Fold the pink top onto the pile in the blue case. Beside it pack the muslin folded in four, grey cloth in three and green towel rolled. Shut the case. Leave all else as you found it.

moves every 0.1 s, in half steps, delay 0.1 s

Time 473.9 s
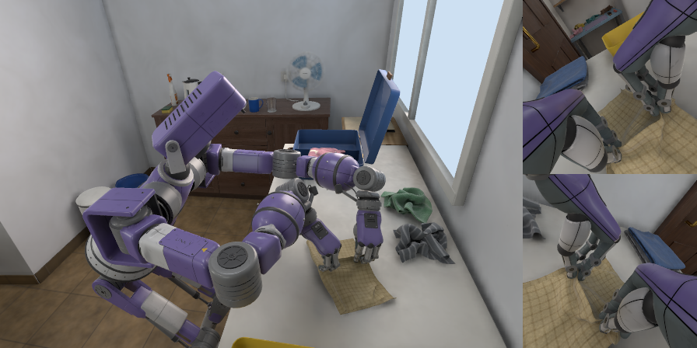C529 R534656401505600507565502424000t516544625i522556627m504557625r488548621e479608350 L556656404491600502508499600000t516461624i522448626m505449624r488453622e512616476

R497484501e498472499 L503482503
R497466501e497456501 L503462503
R497448501e497456503 L504444501
R496438501e495450503 L502436501
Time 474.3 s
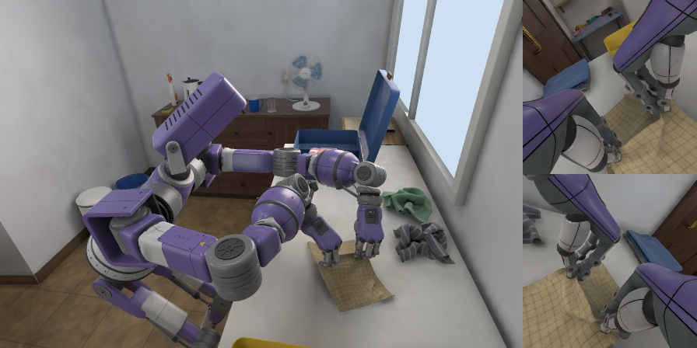C529 R534650401505600507565502424000t516544625i522556627m504557625r488548621e479602351 L556650404491600502508499600000t516461624i522448626m505449624r488453622e512613475

R496432499e491438508 L504428499
R496436501e488442505 L502432501
R497434501e488440511 L504432501
R497434501e485444508 L504430501
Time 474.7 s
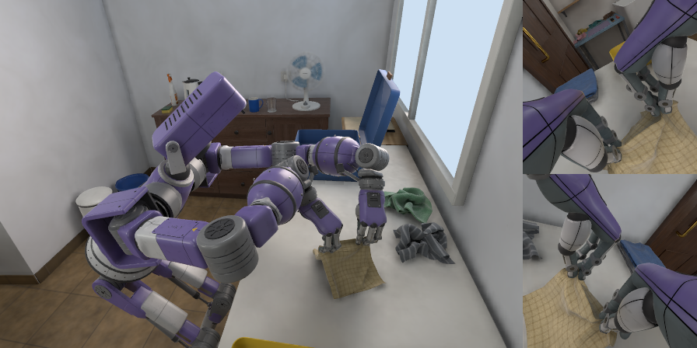C529 R534636401505600507565502424000t516544625i522556627m504557625r488548621e477590352 L556636404491600502508499600000t516461624i522448626m505449624r488453622e511605472

R497432501e489456509 L504428501
R496436499e489466507 L501434503
R496444499 L502442501
R496460501 L504458501
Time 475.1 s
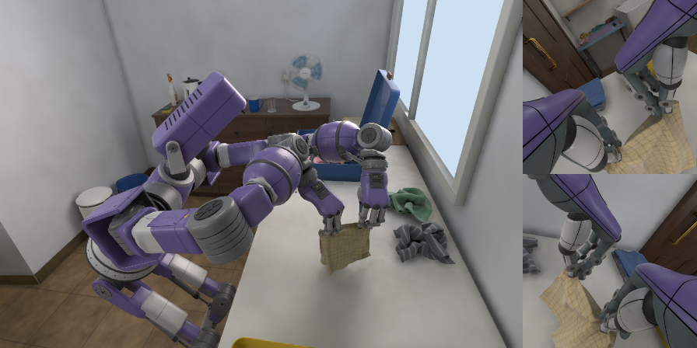C529 R533623401505600507565502424000t516544625i522556627m504557625r488548621e474582353 L556623404491600501508499600000t516461624i522448626m505449624r488453622e509596466

R497478501 L504476501
hold
L503498503
hold
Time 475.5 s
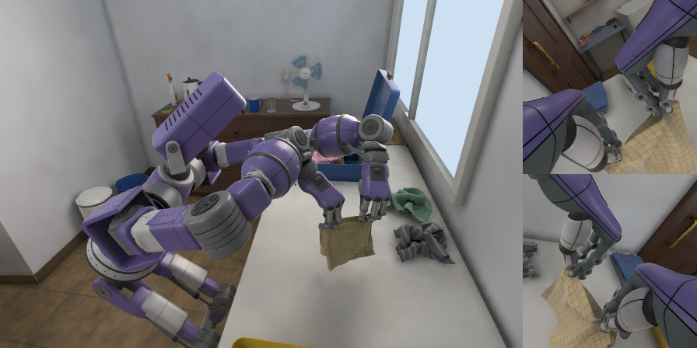C529 R534620402505600507565502424000t516545625i522556627m504557625r488548621e474580354 L557620404491600502508499600000t516461624i522448626m505449624r488453622e507594464

hold
hold
hold
hold
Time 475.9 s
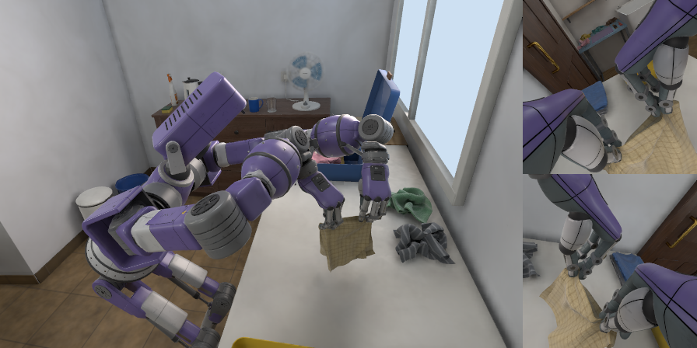C529 R534620402505600507565502424000t516545625i522556627m504557625r488548621e474580354 L557620404491600502508499600000t516461624i522448626m505449624r488453622e507594464

hold
hold
hold
hold
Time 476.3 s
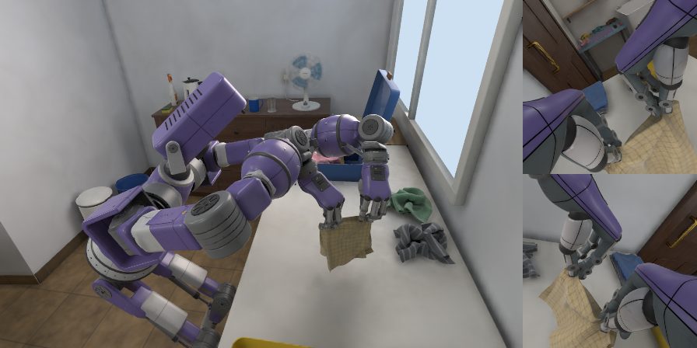C529 R533620402505600507565502424000t516545625i522556627m504557625r488548621e474580354 L557620404491600502508499600000t516461624i522448626m505449624r488453622e507593464

hold
hold
hold
hold
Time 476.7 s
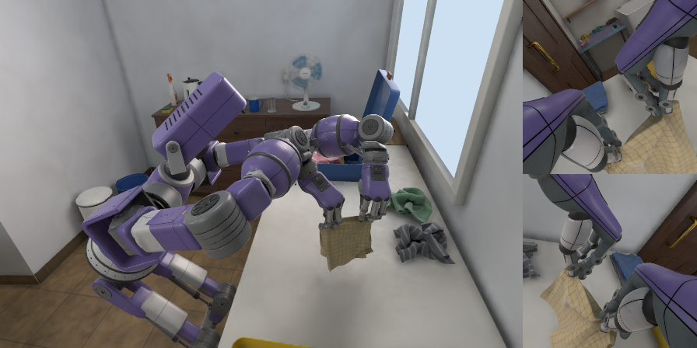C529 R533620402505600507565502424000t516545625i522556627m504557625r488548621e474580354 L557620404491600502508499600000t516461624i522448626m505449624r488453622e507593464

hold
hold
hold
hold
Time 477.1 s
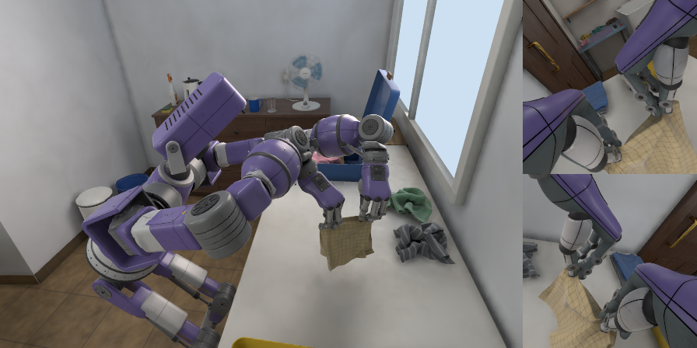C529 R534620402505600507565502424000t516545625i522556627m504557625r488548621e474580354 L557620404491600502508499600000t516461624i522448626m505449624r488453622e507593464

hold
hold
R497496501498492499500 L504494508499494497500
R497492501497486497500 L502490515497488497500
R497488503497482495500 L499486525497482497500
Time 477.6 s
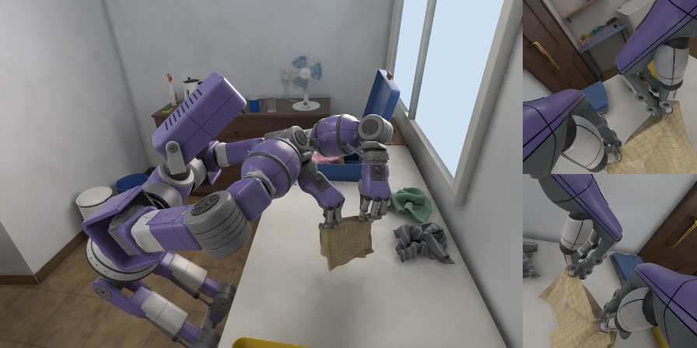C529 R534619402506600507567502426000t516545625i522556627m504557625r488548621e474580353 L557619404492600501506499600000t516461624i522448626m505449624r488453622e509595469

R496488505497482495500 L496486526495480496500
R497486503497478495500 L495484528493476496500
R499484504496476492500 L495482530493474496500e507504580
R500480506496474492500 L494480532493472496500e501498576
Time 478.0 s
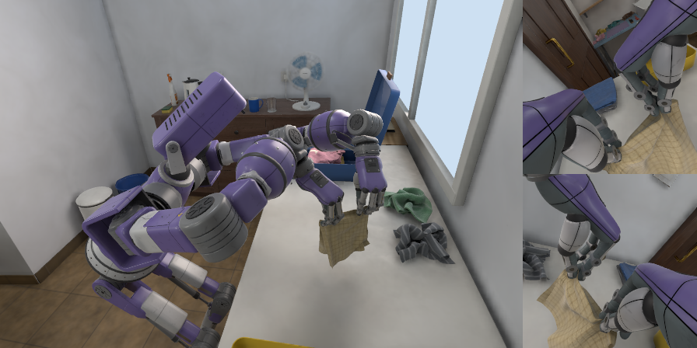C529 R534617403509599506577497436000t515545625i522556627m504557625r488548621e472580351 L556616409495600496491503600000t516461624i522448626m505449624r488453622e511597485

R501480509496472492500 L492478533493470496500
R502480507496470492500 L489478534491470495500
R502478507497470491500 L489478534491468495500
R504478508497470491500 L489478534491468495500
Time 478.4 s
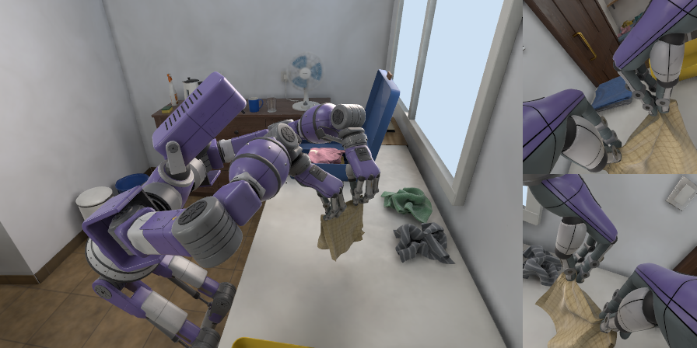C529 R534613404513599505588491453000t515545625i522556627m504557625r488548621e469580347 L554612415500600490471509595000t516461624i522448626m505449624r488453622e510597500

R503478509497468491500e484498483 L487476534491466495500
R505478510497468491500 L486478531491468495500
R505476510497468491500 L485478533491466495500
R505480510497468491500 L486478531491468495500
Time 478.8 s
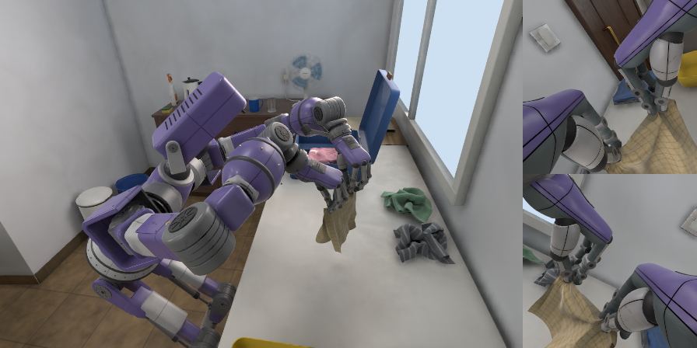C529 R535608406519598506595483474000t515545625i522556627m504557624r488548621e466580344 L551608422507599485450517585000t516461624i522448626m505449624r488453622e507596512

R505480510497470491500 L487478529491468495500
R507480511497472491500 L485480527494470494500e480482536
R507478511497472491500 L485480527494470494500
R507482513496474492500 L487482523493472496500
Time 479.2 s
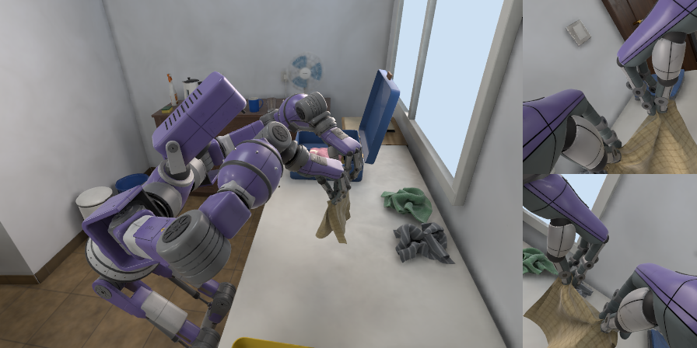C529 R537603409524597508597477495000t514545625i522555627m504557624r488548621e465582341 L549603428515597482433524570000t516461624i522448626m505449624r488453622e503593520

R507484511496476492500 L487484521492474498500
R507486511498478493500 L488484519495476496500
R506486508498480493500 L488484517495480496500
R506486508497482495500 L491488514497482497500
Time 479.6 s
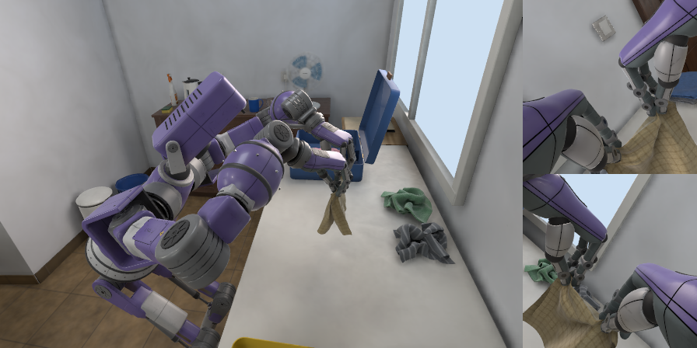C529 R538600411527596510595472512000t514545625i522555627m504557624r488548621e465584340 L546599432522596480422529555000t515461624i522448626m505449624r488453622e501591523

R504488508499484496500 L492490512496484499500
hold
hold
hold
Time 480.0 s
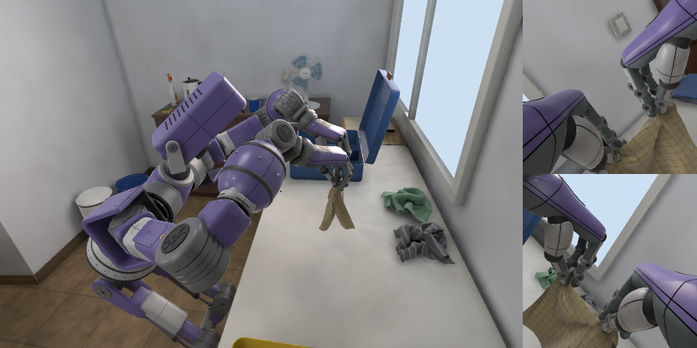C529 R539598412529595512593469521000t514545625i522555627m504557624r488548621e465584340 L545598434524595480418531547000t515461624i522448626m505449624r488453622e500590524

R502500501
hold
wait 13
B500501500
B500503500
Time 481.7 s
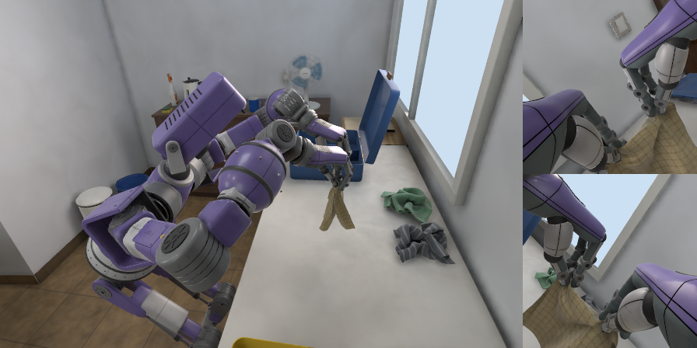C529 R539598412529595512593469521000t514545625i522555627m504557624r488548621e465584340 L545598434524595480418531548000t515461624i522448626m505449624r488453622e500590524

B500506500
B500508500
B500510500
B500512500
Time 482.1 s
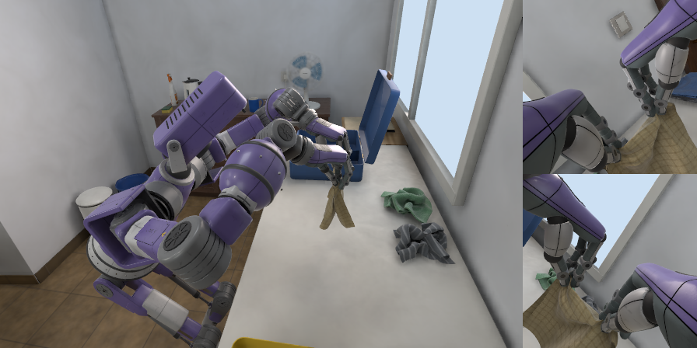C529 R540598415529595512593469521000t514545625i522555627m504557624r488548621e466584343 L545598436524595480418531548000t515461624i522448626m505449624r488453622e501590527

B499514500
B499516500
B500518500
B500520500
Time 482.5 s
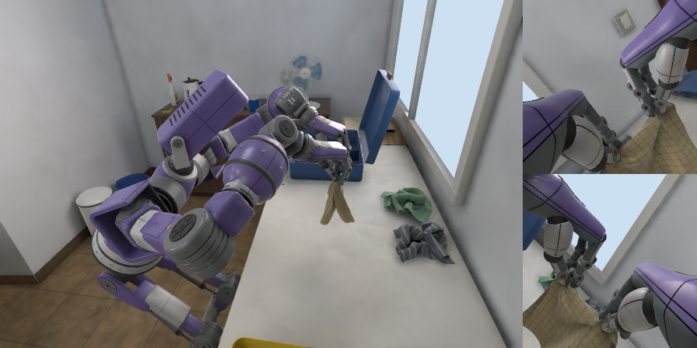C529 R541598420529595512593469521000t514545625i522555627m504557624r488548621e466584348 L546598441524595480418531548000t515461624i522448626m505449624r488453622e501590531

B500522500
B499524500
B499526500
B499527500
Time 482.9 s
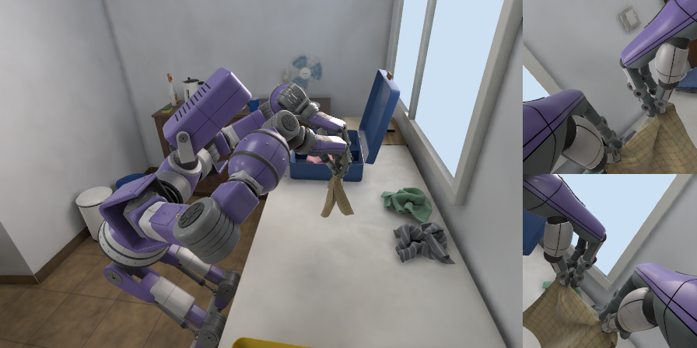C529 R543598430529595512593469521000t514545625i522555627m504557624r488548621e469584359 L549598452524595480418531548000t515461624i522448626m505449624r488453622e504590543

B500529500
B500530501
B499532501
B499534500
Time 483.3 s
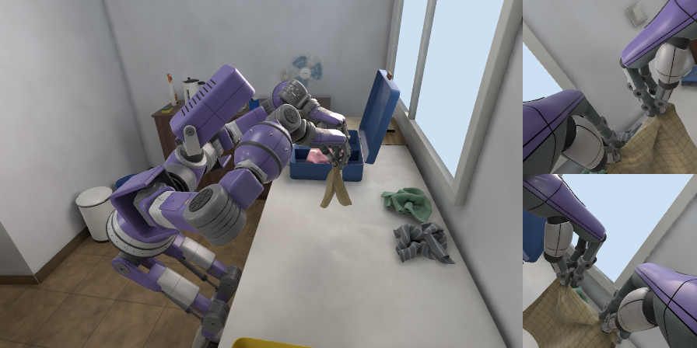C529 R546598442529595512593469521000t514545625i522555627m504557624r488548621e472584372 L551598464524595480418531548000t515461624i522448626m505449624r488453622e506590555

B499534500
B499535500
L500500500 B499536500
B500538500
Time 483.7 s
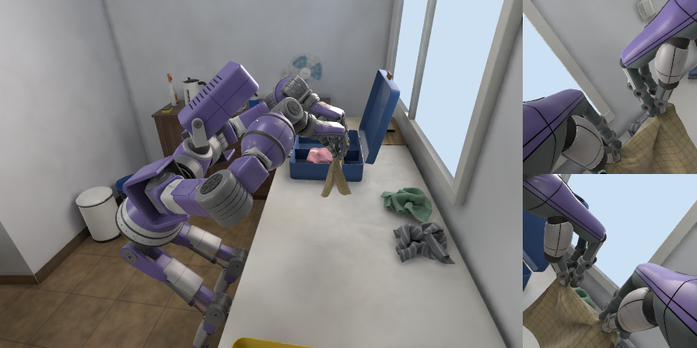C529 R548598456529595512593469521000t514545625i522555627m504557624r488548621e474584386 L554598478524595480418531548000t515461624i522448626m505449624r488453622e509590570

B500540500
B499540500
B499540500
B499541500
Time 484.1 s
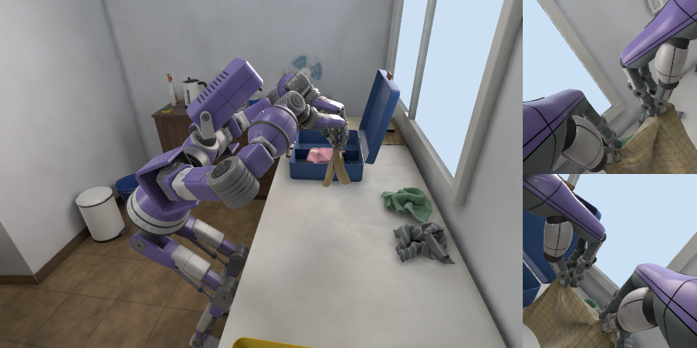C529 R552598473529595512593469521000t514545625i522555627m504557624r488548621e478584402 L557598494524595480418531548000t515461624i522448626m505449624r488453622e512590586

B499542500
B499542501
B499542501
B499542500
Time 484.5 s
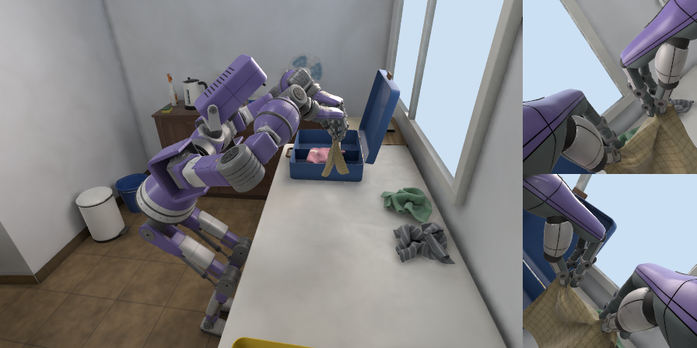C529 R555598488529595512593469521000t514545625i522555627m504557624r488548621e480584415 L560598509524595480418531547000t515461624i522448626m505449624r488453622e515590599

B499542500
B499542500
B499543500
B499542500
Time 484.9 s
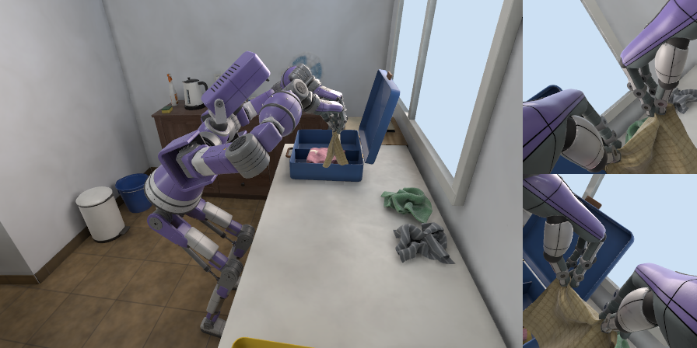C529 R558598507529595512593469521000t514545625i522555627m504557624r488548621e485584437 L564598529524595480418531547000t515461624i522448626m505449624r488453622e519590621

B499541500
B500541500
B500541500
B499540500
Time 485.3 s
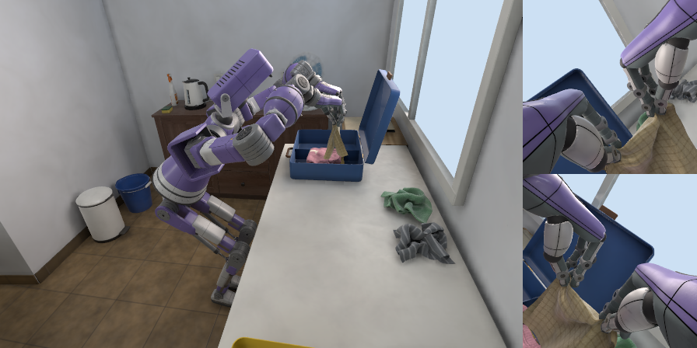C529 R561598522529595512593469521000t514545625i522555627m504557624r488548621e487584450 L567598544524595480418531547000t515461624i522448626m505449624r488453622e522590633

B499539501
B499538501
B499538500
B499536500
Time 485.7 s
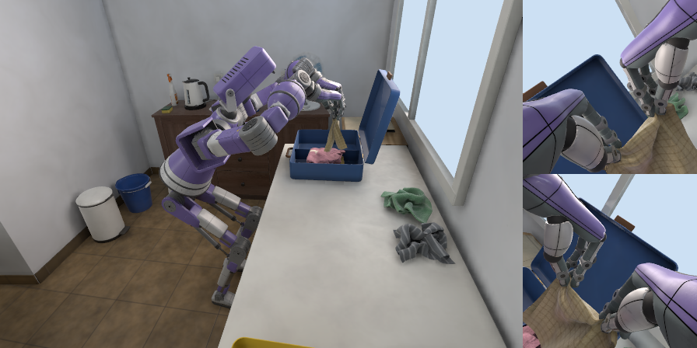C529 R565598540529595512593469521000t514545625i522555627m504557624r488548621e492584470 L570598562524595480417531547000t515461624i522448626m505449624r488453622e526590654

B499534500
B499533500
B500533500
B500531500
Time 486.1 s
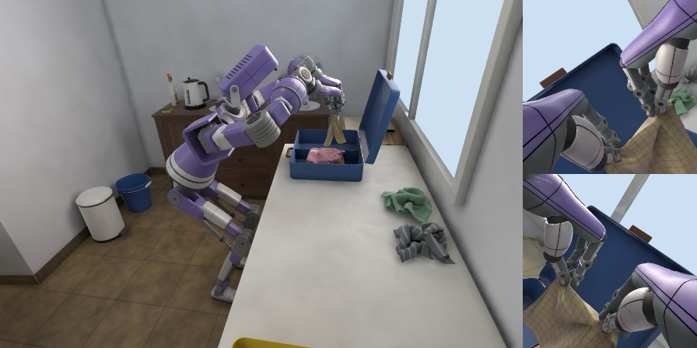C529 R568598554529595512593469521000t514545625i522555627m504557624r488548621e494584484 L573598576524595480418531547000t515461624i522448626m505449624r488453622e528590667

B500529500
B499527500
B499525500
B499524500
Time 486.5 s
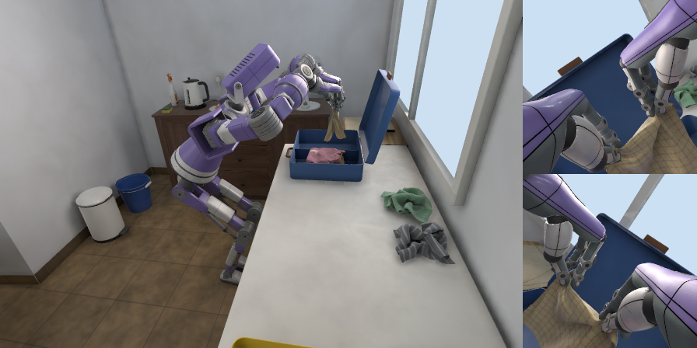C529 R570598566529595512593469521000t514545625i522555627m504557624r488548621e497584495 L576598588524595480417531547000t515461624i522448626m505449624r488453622e531590679

B500522500
B500520500
B500518500
B499516500
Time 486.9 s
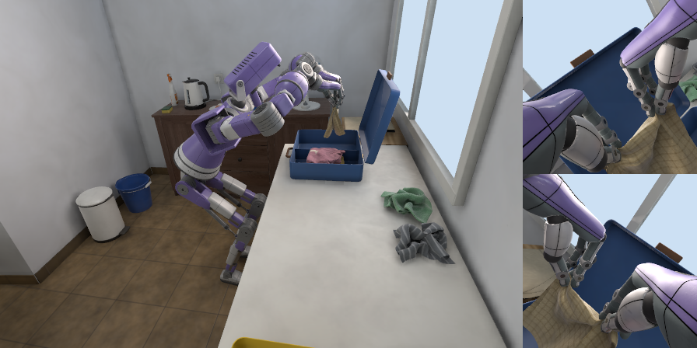C529 R572598575529595512593469521000t514545625i522555627m504557624r488548621e498584504 L578598597524595480417531547000t515461624i522448626m505449624r488453622e532590687

B499514501
R499500497 B500512500
B500510500
B500508500
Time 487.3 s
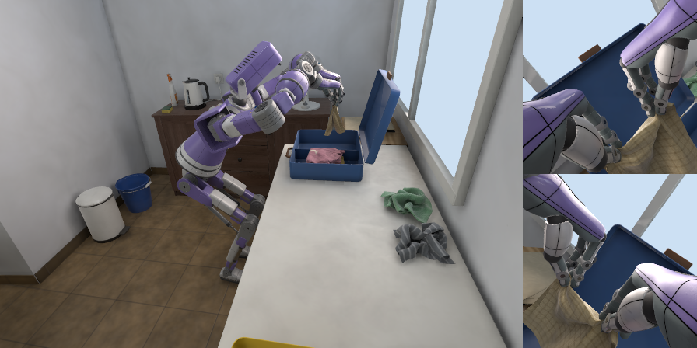C529 R573598581529595512593469521000t514545625i522555627m504557624r488548621e499584509 L579598603524595480417531547000t515461624i522448626m505449624r488453622e533590692

B500506500
B500504500
hold
hold
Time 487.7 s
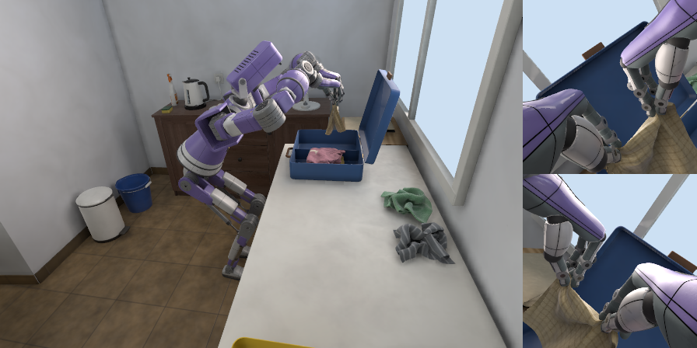C529 R574598583529595512593469521000t514545625i522555627m504557624r488548621e500584510 L579598605524595480417531547000t515461624i522448626m505449624r488453622e534590694

hold
hold
hold
hold
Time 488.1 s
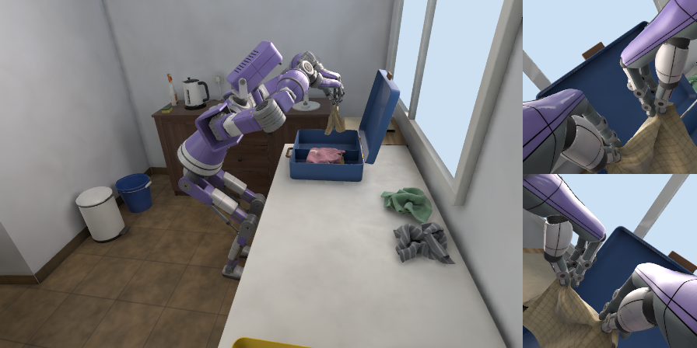C529 R574598583529595512593469521000t514545625i522555627m504557624r488548621e500584510 L579598605524595480417531547000t515461624i522448626m505449624r488453622e534590694

hold
hold
hold
hold
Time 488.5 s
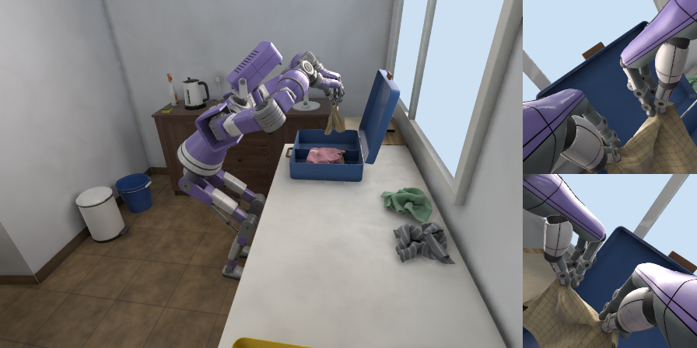C529 R574598583529595512593469521000t514545625i522555627m504557624r488548621e500584510 L579598605524595480417531547000t515461624i522448626m505449624r488453622e534590694

hold
hold
hold
B498500500
B488500500
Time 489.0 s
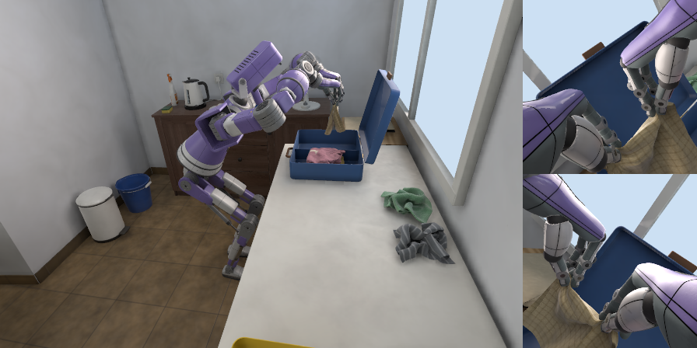C529 R574598583529595512593469521000t514545625i522555627m504557624r488548621e499584510 L579598605524595480417531547000t515461624i522448626m505449624r488453622e533590694

B472500500
B457500500
B449500499
B450500499
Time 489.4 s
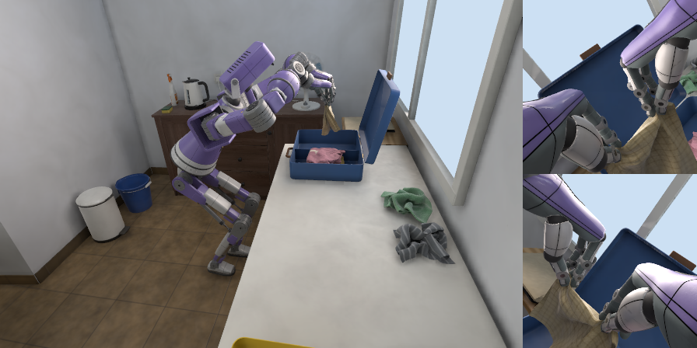C529 R558598586529595512593469521000t514545625i522555627m504557624r488548621e484584514 L564598608524595480417531547000t515461624i522448626m505449624r488453622e519590697

B461500500
B476500500
hold
hold
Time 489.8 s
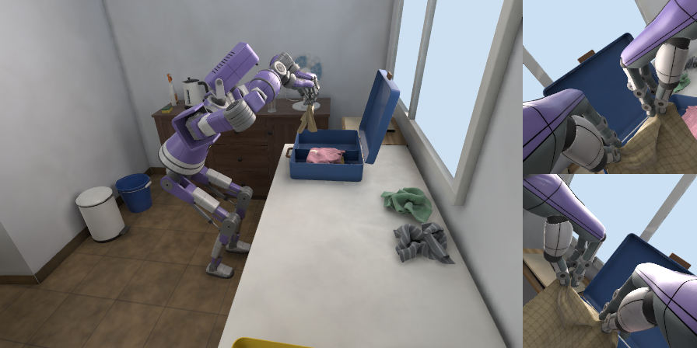C529 R546598589529595512593469521000t514545625i522555627m504557624r488548621e473584516 L551597610524595480418531547000t515461624i522448626m505449624r488453622e507590700

hold
hold
hold
hold
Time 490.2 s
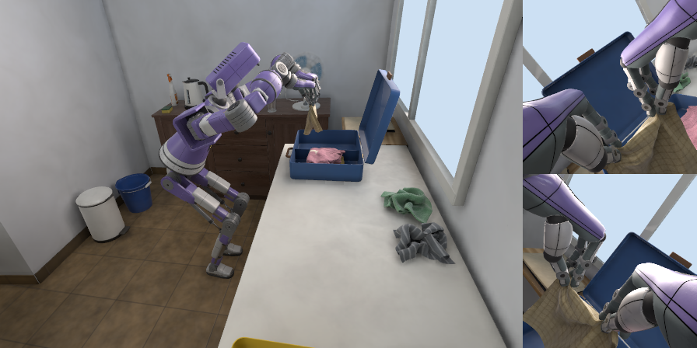C529 R547598589529595512593469521000t514545625i522555627m504557624r488548621e473584516 L553598610524595480418531547000t515461624i522448626m505449624r488453622e508590700

hold
hold
hold
R487500508499500504500 L487500508501500503500
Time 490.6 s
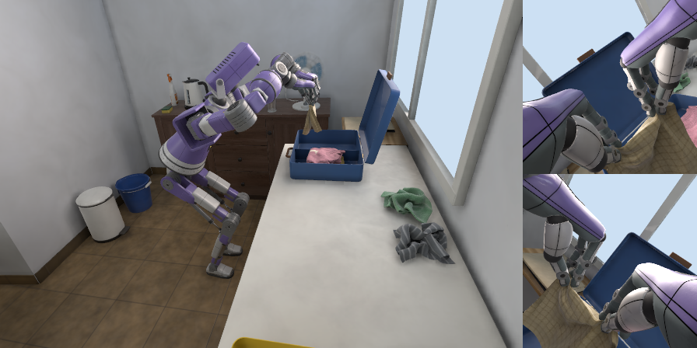C529 R547598589529595512593469521000t514545625i522555627m504557624r488548621e473584516 L553598610524595480418531547000t515461624i522448626m505449624r488453622e508590700

R476500518498500508500 L474500515505500506500
R463502524497500510500 L461502524505500510500
R456504526496500511500 L454504526507500513500
R454506527496500513500 L450508526507500513500
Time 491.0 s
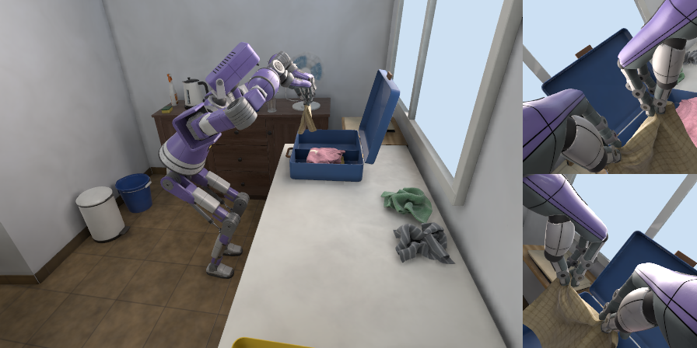C529 R540599593522597511595476521000t514545625i522555627m504557624r488548621e474582518 L545598614518597483416524548000t515461624i522448626m505449624r488453622e506590703

R454508526498498514500 L450508524507500513500
R451512522497498516500 L450512520508500513500
R451514516495500515500e496482507 L450514514508500513500e491490510
R450518514495500515500 L450522512508500515500e491492510
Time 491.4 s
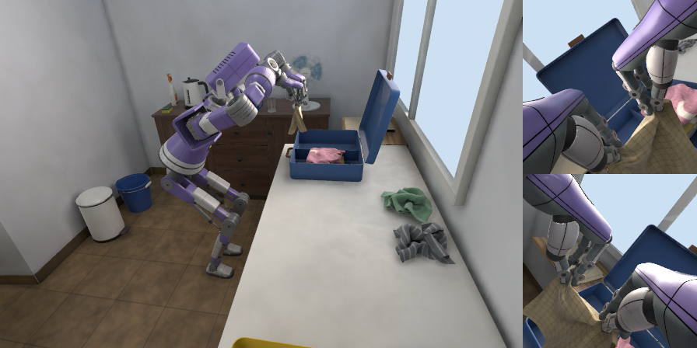C529 R531601597514599509596485522000t514545625i522555627m504557624r488548621e474580520 L536601618511599488414516549000t515461624i522448626m505449624r488453622e504589705

R452524512496500513500 L452526512508502513500
R457532512498498514500 L455532509508502513500
R463540510498498514500 L462538507507500513500
R475548505496500511500 L475548505505500510500
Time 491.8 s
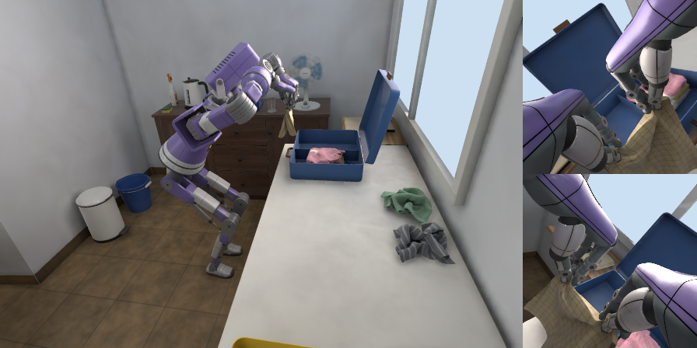C529 R520607600503600506597496523000t514545625i522555627m504557624r488548621e474579520 L525608621501600494414504550000t515461624i522448626m505449624r488453622e503589707

R491554503497500510500 L491554503504502508500
R502558501 L502558501
R509556497 L509556499
R517554493e505526491 L518552495
